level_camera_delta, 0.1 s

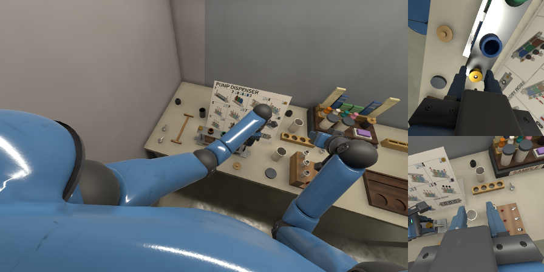R 452 529 323, 25 70 67, 94 0 -34, 40. L 238 717 417, 0 100 0, 9 0 100, 37. Base. Head 18 58. Camera 1653, 0 85 53, 100 0 0

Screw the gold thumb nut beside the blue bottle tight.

L500500500500445499477 B500500500 E499500
